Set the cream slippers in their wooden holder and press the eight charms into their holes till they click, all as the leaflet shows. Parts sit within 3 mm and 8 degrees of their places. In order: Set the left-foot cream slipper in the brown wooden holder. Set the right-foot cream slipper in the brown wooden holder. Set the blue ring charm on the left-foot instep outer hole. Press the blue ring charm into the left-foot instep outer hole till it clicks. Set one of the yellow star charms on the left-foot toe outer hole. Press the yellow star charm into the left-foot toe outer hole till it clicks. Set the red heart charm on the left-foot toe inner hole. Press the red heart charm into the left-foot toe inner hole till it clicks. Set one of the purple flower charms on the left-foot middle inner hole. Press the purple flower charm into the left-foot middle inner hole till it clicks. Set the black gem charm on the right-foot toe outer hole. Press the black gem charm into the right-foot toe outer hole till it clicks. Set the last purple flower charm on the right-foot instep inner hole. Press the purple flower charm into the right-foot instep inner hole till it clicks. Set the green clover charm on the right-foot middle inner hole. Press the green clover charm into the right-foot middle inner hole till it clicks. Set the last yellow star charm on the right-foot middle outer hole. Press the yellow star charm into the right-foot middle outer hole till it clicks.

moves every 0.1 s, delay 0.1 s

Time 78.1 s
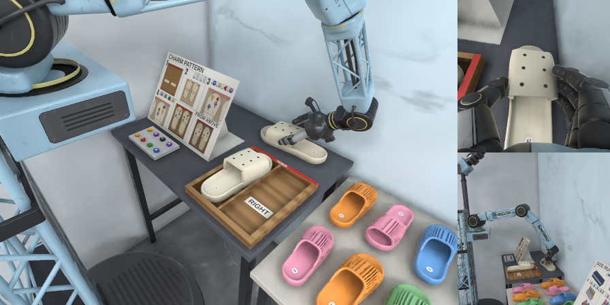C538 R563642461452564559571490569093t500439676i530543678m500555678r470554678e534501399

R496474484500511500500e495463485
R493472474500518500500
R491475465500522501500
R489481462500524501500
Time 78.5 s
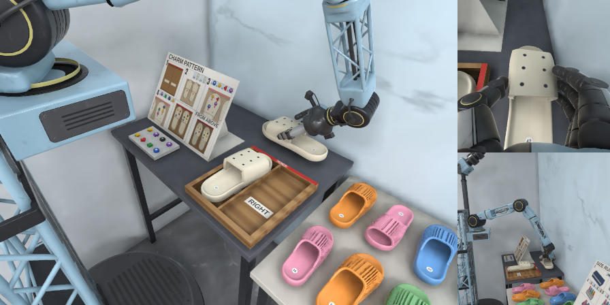C538 R562631454465565568584490553093t500439676i530543678m500555678r470554678e531483387

R487485461500525500500
R486486459500524500500e490468452
R485486456500524501500e488472453
R485487456500524501500e487477451
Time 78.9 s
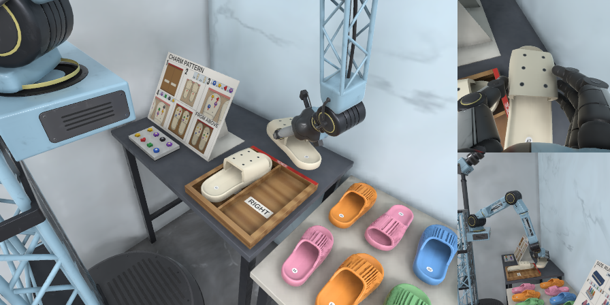C538 R556625436493565576598490518093t500439676i530543678m500555678r470554678e527468366

R483489454500524501500e486480452
R481491453500524501500e486484459
R479495455500524500500e488489467
R479498458500524500500e491494475
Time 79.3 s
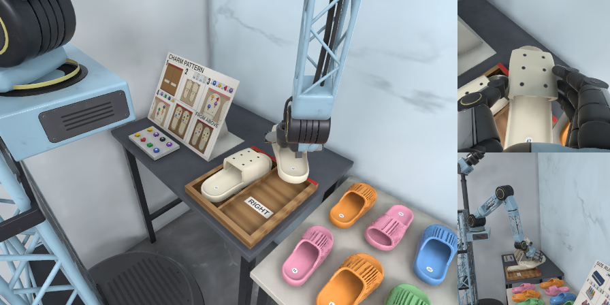C538 R549620416521565573598491481093t500439676i530543678m500555678r470554678e520461348

R477501460501524501500
R477504461501524500500
R477509464500524500500
R477513468500524500500e511523490
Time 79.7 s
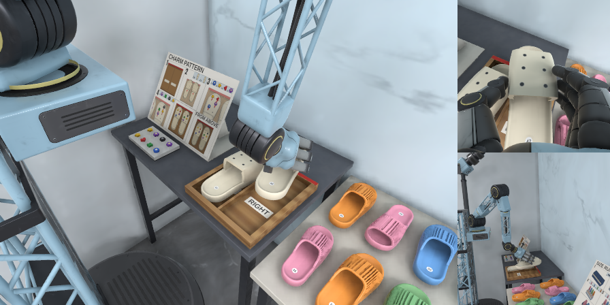C538 R539621399546564561584491447093t500439676i530543678m500555678r470554678e520463341

R482515477500519500500e512529490
R487516484500513500500e512529494
R494511493500506500500e508520499
R498505499500502500500e504508500
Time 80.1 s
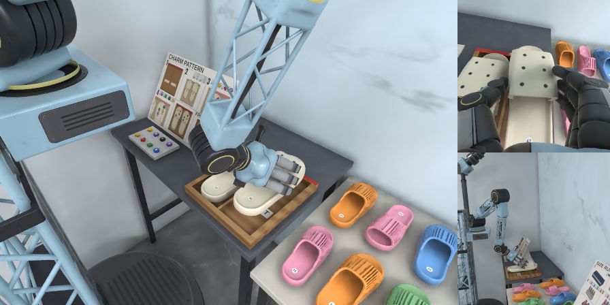C538 R532627389559565548568491428093t500439676i530543678m500555678r470554678e525473337

Re500502499
hold
R500500501
R500508502500500499500
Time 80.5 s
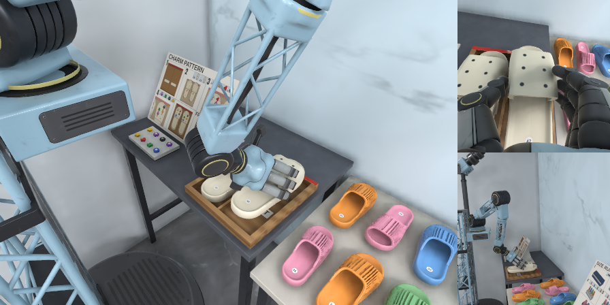C538 R532628389560565547568491427093t500439676i530543678m500555678r470554678e525474337

R500518503499501498500
R500522503
R500519501500500499500e509525499
R499515500e506520495
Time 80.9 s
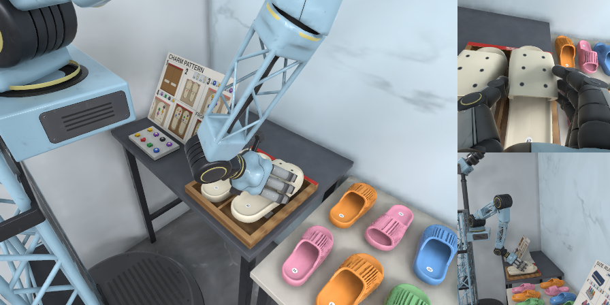C538 R533635390561564546567489427093t500439676i530543678m500555678r470554678e529485338

R499512500
R500507500
hold
hold
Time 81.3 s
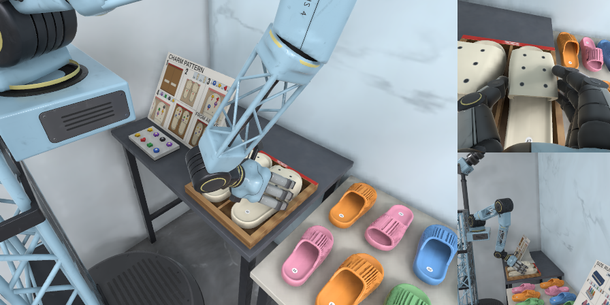C538 R532640390561564547567489427093t500439676i530543678m500555678r470554678e531489338

R499499499500501500500
R498499499
hold
hold
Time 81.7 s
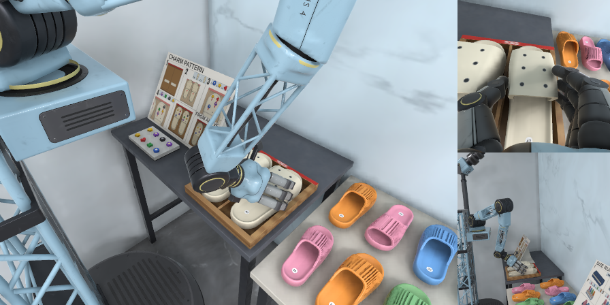C538 R532640389562564546567489426093t500439676i530543678m500555678r470554678e531489337

hold
Rt500507500m500494500r500495500
R500499500t500501500m500499500r500499500
Rt500499500i500501500m500501500r500501500
R500497500
R500489500t500499500i500502500m500501500r500501500
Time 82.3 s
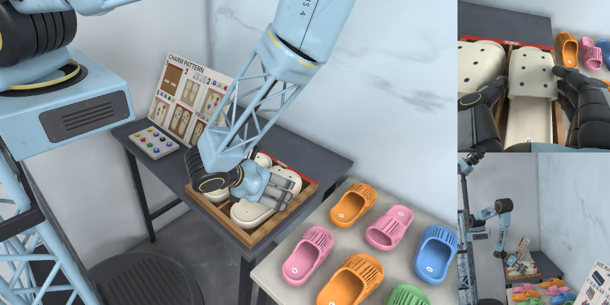C538 R532639389562564546567489426096t500437676i530543678m500557678r470555678e530489338

R500478500t500499500i500502500m500501500r500501500
R499467500t500495500i500506500m500505500r500505500e486462500
R499461500i500511500m500507500r500507500e481454500
R500463499t500497500i500513500m500505500e480456502
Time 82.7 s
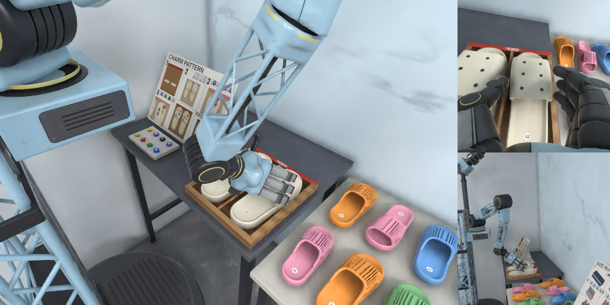C538 R532628389562564546566489426100t500435676i530547678m500559679r470558678e525473338

R500470500i500513500e482463503
R500482501t500502500i500509500e489479501
hold
hold
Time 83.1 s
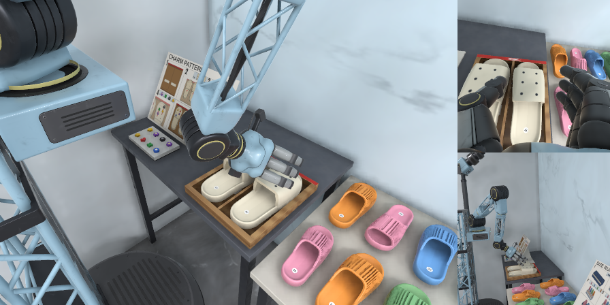C538 R532618389562564546566489426105t500434676i530561678m500562679r470562678e520463339

hold
Ri500501500r500501500
Rt500496501i500510500m500504501r500510500
Rt500489502i500526497m500513501r500525497
Rt500480501i500550486m500522500r500546489
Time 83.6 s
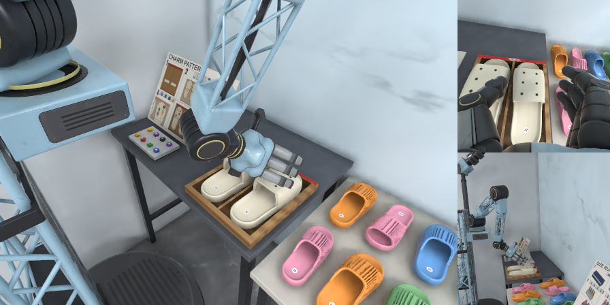C538 R532618389562564546566489426108t500433677i530567679m500565679r470568678e520463339

Rt500477499i500549482m500522499r500546484
Rm500515498r500533484
Ri500513491m500507499r500516490
Rt500496499i500506495r500510492
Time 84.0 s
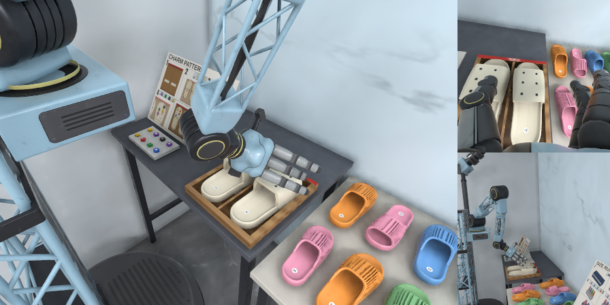C538 R532618389562564546566489426152t500410677i530620661m500589678r470617663e520463339

Ri500504496
R501499500500499501500t500501499i500505495m500498500
R503494502500498505500t500505500i500503497m500494500
R505487504500496511500t500508500m500491500
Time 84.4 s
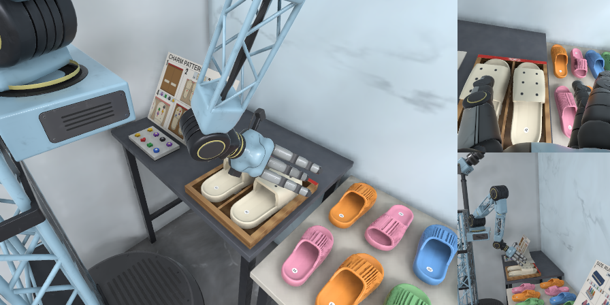C538 R532618390560565547567490427152t500409676i530621660m500589678r470622660e518460340

R505484509499494515500t500510500m500490500
R504482511497492517500t500511500m500490500e466452513
R504483512496491518500t500509500m500490500e467459505
R501486511495492514500t500507500m500490500e474472499
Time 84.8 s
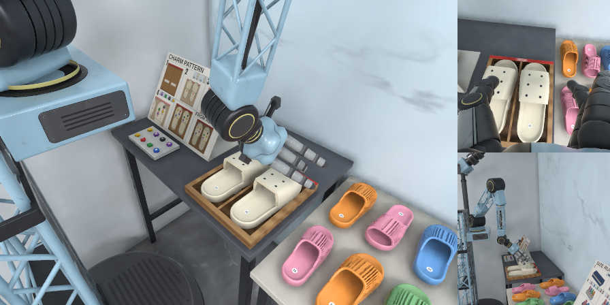C538 R534611394540576550575505434132t500421676i530621660m500576678r470621660e505441343

R497489510495494509500t500506500m500489500e483482501
R494492511496495506500t500506500m500489500
R494492512496494506500t500507499m500489499
R494492512496494506500t500508499m500489500
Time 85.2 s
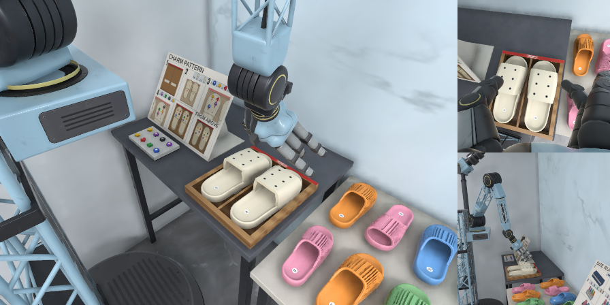C538 R532607399525584548579511440111t500428677i530621660m500563678r470621660e499435343

R494493511496495506500t500508499m500489500
R493494512496495506500t500508499m500489500
R492493512495495505500t500509500m500488495e495511459
R489493514493494503500t500509500m500488490e498514461
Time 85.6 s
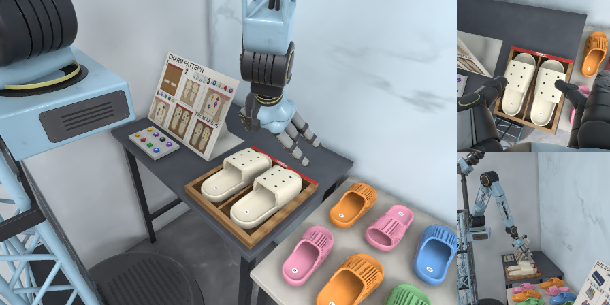C538 R529604404513589544582515445089t500437676i530621660m500550678r470621660e496436333

R484494518492494503500t500510500m500489486e502511478
R479494521493493504500t500509500m500490487e504506495
R477495522492492504500t500509498m500490491e507504505
R468498523489492504500t500510493m500490496e513507512
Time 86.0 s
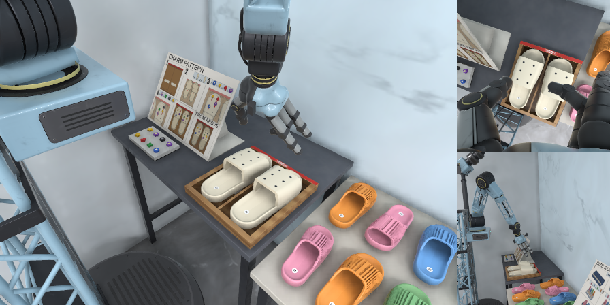C538 R522601412505594534587513452064t500447676i530621660m500534662r470621660e497438330

R461501526487491504500t500511488m500490499e516505526
R459504525488491503500t500511485m500495500e515500542
R458507522488492503500t500510488m500496500
R458510518489493502500t500509493
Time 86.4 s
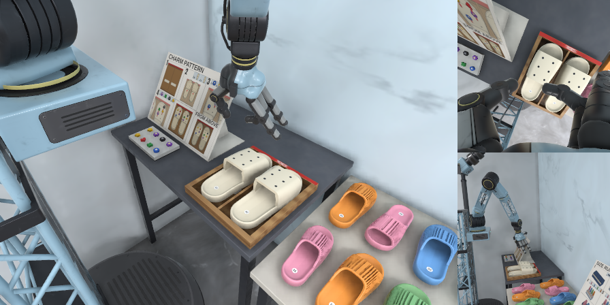C538 R505602422497598517592509461039t500462662i530621660m500525660r470621660e503439346

R460512515491493501500t500508498
R462513515492494501500t500507500
R462515514492494500500t500506501
R462516514493495500500t500503500m500499499r500503497
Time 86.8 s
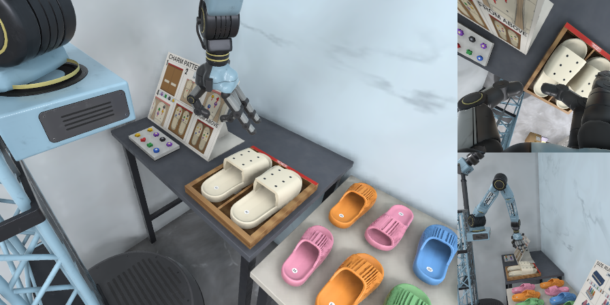C538 R488607428495600503595506469029t500471658i530621660m500523660r470621660e508441369

R461517514494495499500t500503499i500501499m500496498r500501499e511519551
R460520514495495499500t500502500i500504496m500501500r500504497
R460522514495495499500t500501500i500503497m500499500r500504497
R460524515495495498500i500505496m500502501r500504496
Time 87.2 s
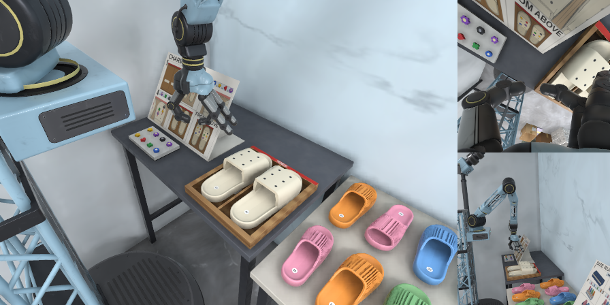C538 R471616434496600494597502476024t500474658i530620661m500522659r470622660e514451393

R458526515496496497500e506538563
R457529516498496497500r500502498e504545563
R458532516498495497500r500503497e498549566
R459534516499496496500e492552565
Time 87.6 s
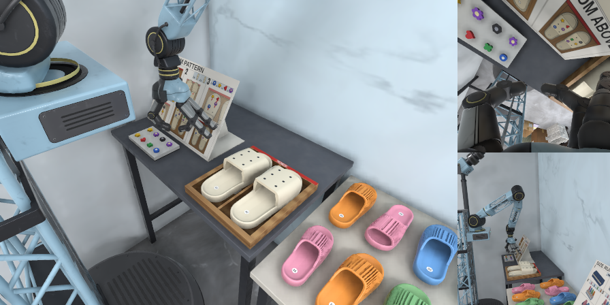C538 R453628441501599488598497483025t500474658i530624657m500523660r470621660e515470421

R460534516500496496500r500504496e487552561
R468531512500497497500e486546549
R479527508500498498500r500503497e490537534
R489518504e494524518
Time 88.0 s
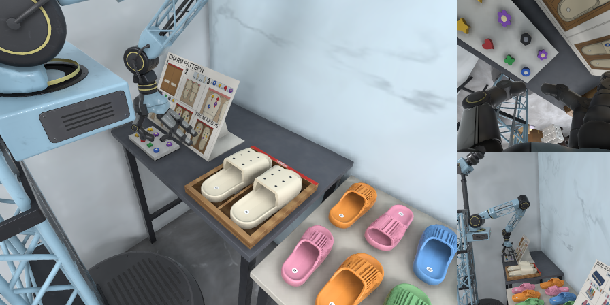C538 R438642447506599487599492488025t500474658i530625657m500523660r470621660e510490443

R496507502e498510506
R499501500r500503497
hold
Rr500503497
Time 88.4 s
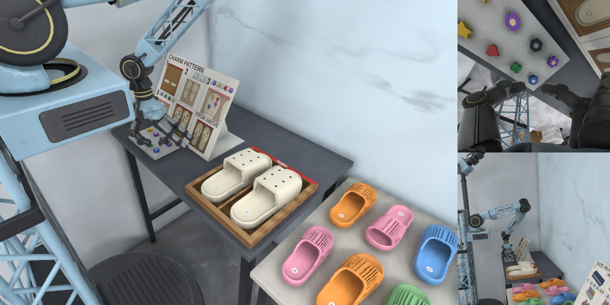C538 R436646448507599487599492488025t500474658i530625657m500523660r470620662e510493445

R500502500r500503497
R501506498r500503497
R502510498r500503497
R501511498r500503497
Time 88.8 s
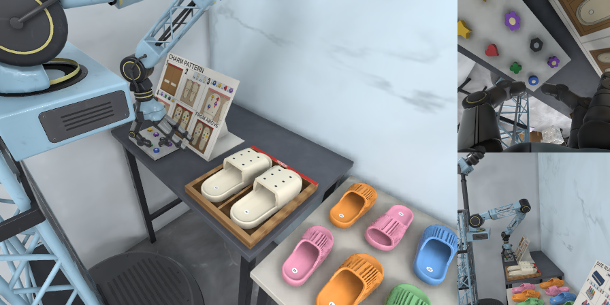C538 R436648447507599487599492489025t500474658i530625657m500523660r470617663e510495445

R500509498
R500506500r500505496
R500503500
R500501500
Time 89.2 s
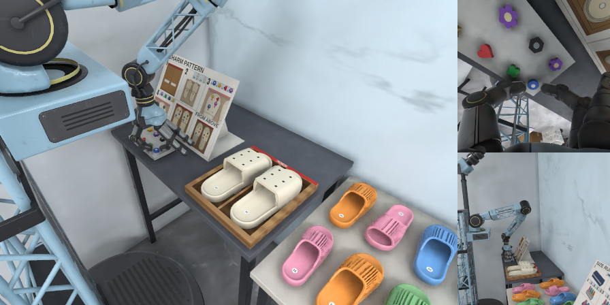C538 R436651447507599487599492489025t500474658i530625657m500523660r470617664e510498446

Rr500505496
R500500500r500504496
hold
Rt500504500m500497500r500503497
Rt500505500m500495500
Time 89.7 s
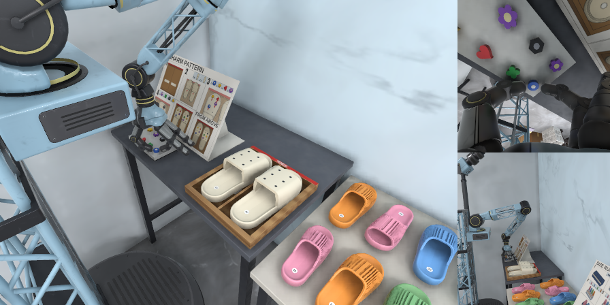C538 R436651447507599487599492488025t500474658i530625657m500523660r470621661e510498446

Rt500505500
Rt500504500m500495500
Rt500503500m500495500
Rt500499499m500499499
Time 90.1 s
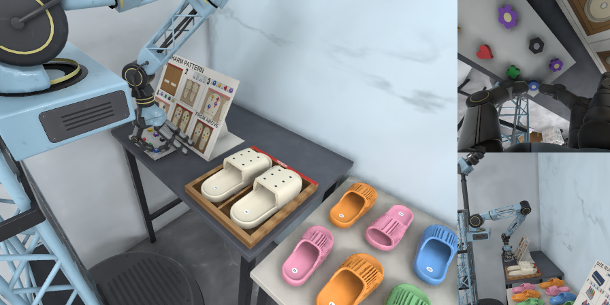C538 R436651447507599487599492488015t500479658i530625657m500517660r470621661e510498446

Rt500500499i500497503m500497498r500501499
Ri500493506m500497498r500497503
R500499500t500503499i500493506m500496499r500494505
R500496500i500492506r500494504
R500492500i500492506r500495504
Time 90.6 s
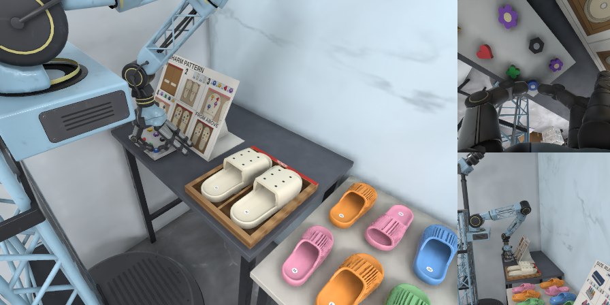C538 R436651447507599487599492488014t500479658i530618662m500517659r470617664e510497446

R500489500t500503499i500492506m500496499r500496503
R502486499500502500500i500492505m500495498r500495504e502487492
R505481497499506500500t500503499r500498501e506483485
R512479495499515500500i500496502
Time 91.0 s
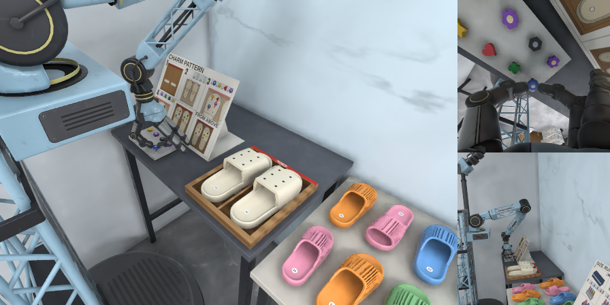C538 R437646447506599487599492486014t500479658i530608670m500517660r470611668e511491442

R520479492499526500500i500495503r500501499
R527482489499533500500i500494503
R530486488498537500500e524483449
R531489487498538500500e522487448
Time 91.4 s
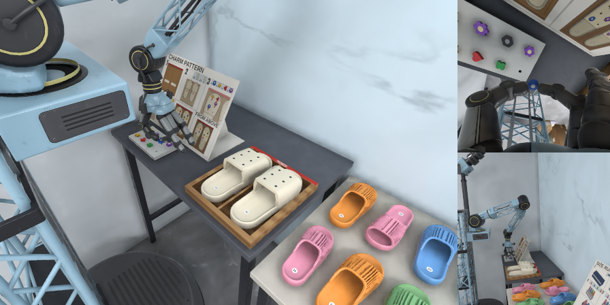C538 R446637443501599484585491448014t500479658i530602673m500517660r470606671e520482423

R531490486498538499500e518486449
R531490486498538498500e514486450
R531491486498538498500
R532491486498538498500
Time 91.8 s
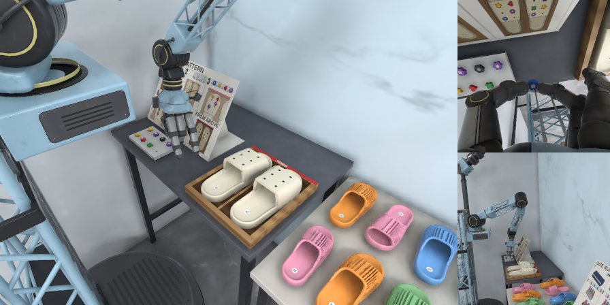C538 R459632437493598483541487410014t500479658i530600673m500517660r470606671e526476401

R531491485497538498500
R531491485497538497500e502485457
R531492486498538497500
R531493486498538497500
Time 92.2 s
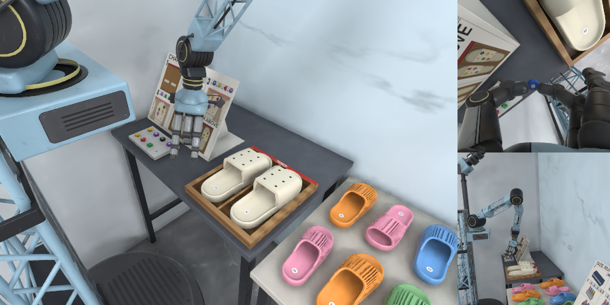C538 R473628431487598485483483403014t500479658i530600673m500517660r470606671e526469381

R531493486498538497500
R531494488498538498500
R531495488499538498500e495490466
R531496488499538498500e494490469
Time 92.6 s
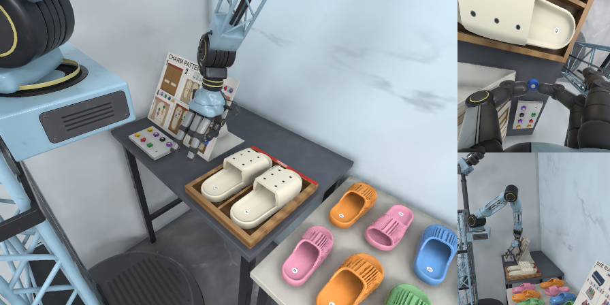C538 R486626425483598491431482430014t500479658i530600673m500517660r470606671e524463367

R531496489499538498500e493489474
R530498490499537498500e493490478
R529500490500536498500e494492482
R525504492500531499500e496496488
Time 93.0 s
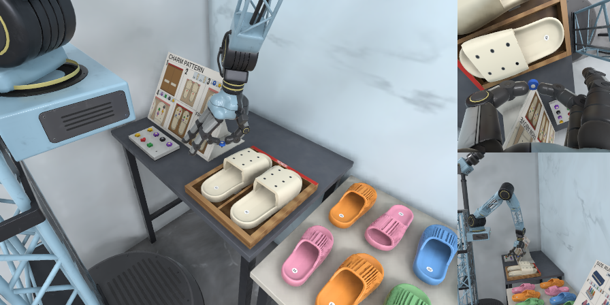C538 R500624420483599500404484479014t500479658i530600673m500517660r470606671e521459357

R519509495500523499500e500501496
R511510497500514499500e502503501
Re501501502
R500500499500501500500
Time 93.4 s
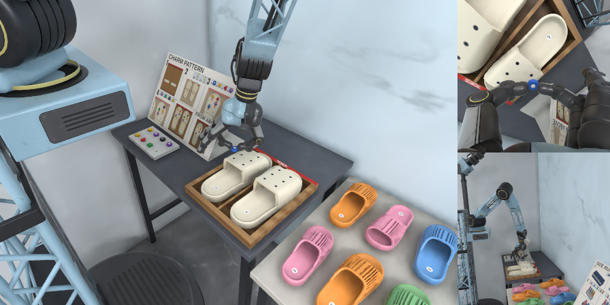C538 R507628418485599505402484510014t500479658i530600673m500517660r470606671e521460355

hold
hold
R500504501
R500508501
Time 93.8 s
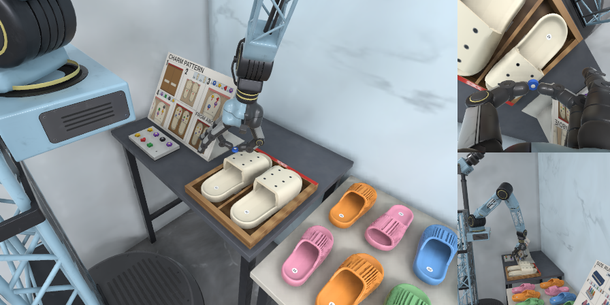C538 R507628418485599505402484510014t500479658i530600673m500517660r470606671e521460355

R499509500
R499508499
R500507499
R500506500499501500500
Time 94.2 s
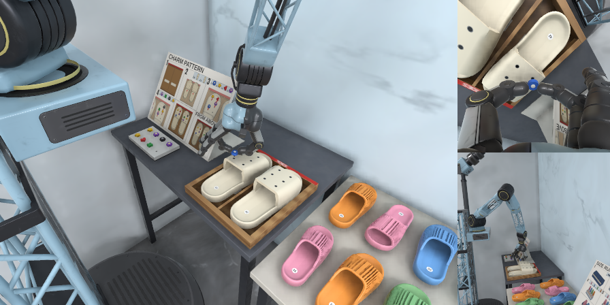C538 R506631418485599505402484510014t500479658i530600673m500517660r470606671e523463357

R499505500
R499504500
R499503500
hold
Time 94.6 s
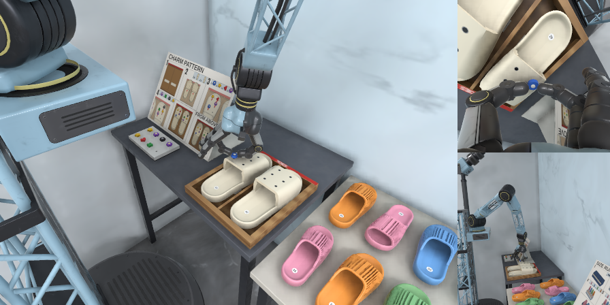C538 R506634418485599504402484511014t500479658i530600673m500517660r470606671e524464359

hold
hold
Rt500502499m500497499r500502498
Rt500500499m500499500r500501500
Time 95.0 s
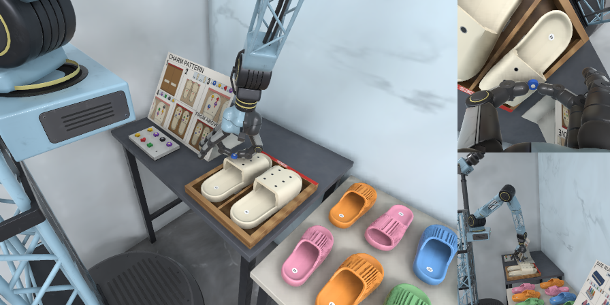C538 R506634418485599504402484511014t500479658i530600673m500517660r470606671e524464359

R500499500t500499500m500501500
R499498500
R498495500t500498500m500502500r500501500
R496493500t500495500i500512493m500506500r500509494
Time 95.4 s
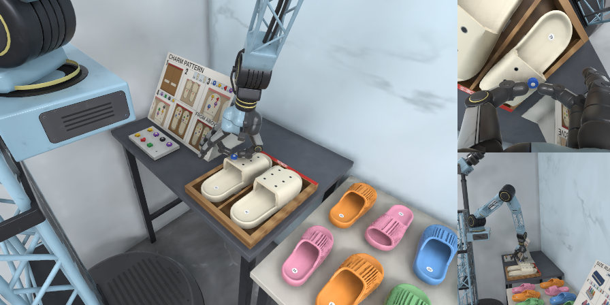C538 R506633418485599504402484511015t500478658i530600673m500517660r470606671e523463359

R491494500t500495500i500517489m500506500r500512491
R486496500t500497500i500518488r500512491
R488501500i500513491r500509492
R493505499i500508493r500509493
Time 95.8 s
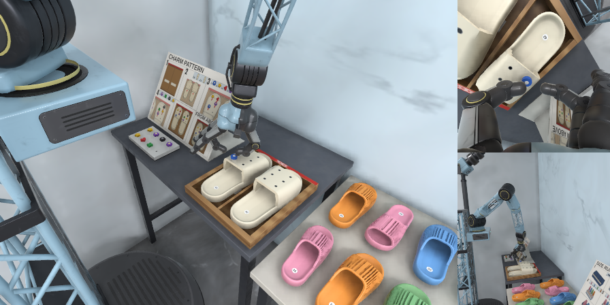C538 R502631418485599504402484511025t500474658i530618663m500523660r470617664e522460362

R498507499i500505496r500505496
R501508500r500505496
R502509500t500500501r500504496
R502511500r500503497
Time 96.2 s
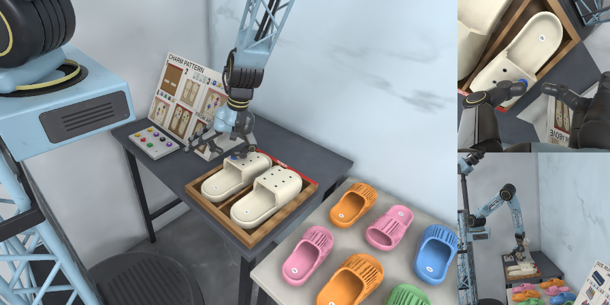C538 R501633418485599504402485511024t500476655i530625657m500523660r470622659e523462364

R501510500t500497504r500503497
Rr500505496
Rt500494507
Rt500493508r500503497
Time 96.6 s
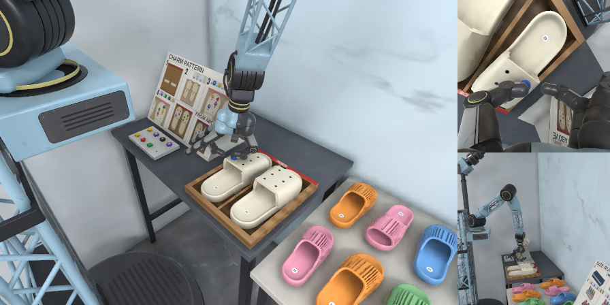C538 R502635418486599504402486511021t500479653i530625657m500523660r470623658e523462365

R497505500t500491509
R495499501t500490510
R492492501501499502500t500489510
R491487503501496501500t500491508
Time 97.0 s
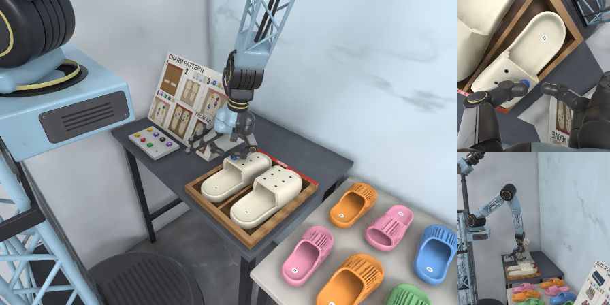C538 R501633418486599504402485511025t500475658i530625657m500523660r470625656e522460364

R489485505500491501500
R479487510499481501500t500502498
R470493514499471500500t500505495
R464499518500466500500e503506533
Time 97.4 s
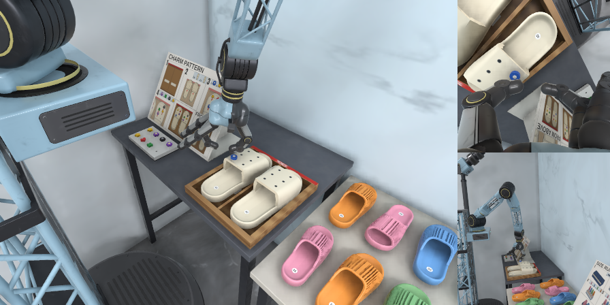C538 R493627421485599501402485489030t500470662i530625657m500523660r470625656e520457369

R461503520499464500500t500504497e505511539
R461505520499463500500
R460506522499463501500
R460506523500463501500
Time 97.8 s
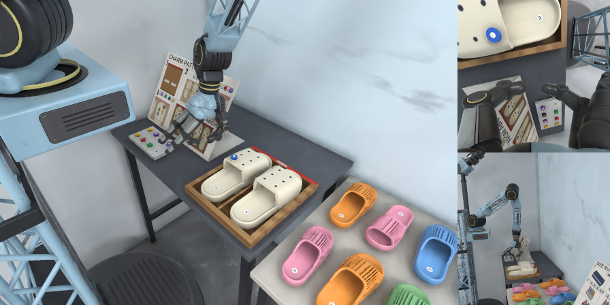C538 R477629429487599492422485439026t500474659i530625657m500523660r470625656e522462389

R460506524500463500500
R460507525500463500500e491516558
R459507526500463500500e487517558
R460507525500464500500e482516558
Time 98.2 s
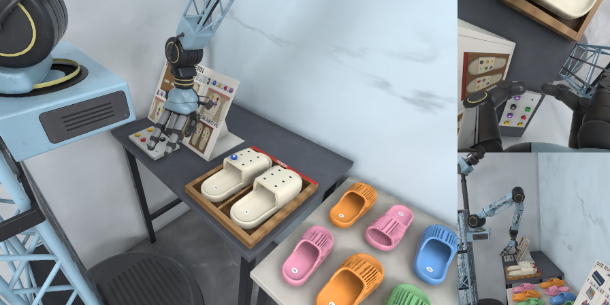C538 R460632440493599486468484407025t500474658i530625657m500523660r470625656e518469414

R460507525501464500500
R460508526501463500500
R460508526501463500500
R461508525501463500500e468514550
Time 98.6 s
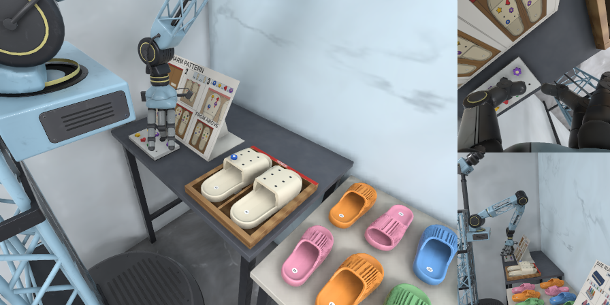C538 R443635452502599485524485404025t500474658i530625657m500523660r470625656e506476440

R462507525501463500500e466514546
R463508525501464500500e463512543
R463508525501464500500e461510540
R465509523501465500500e462511535
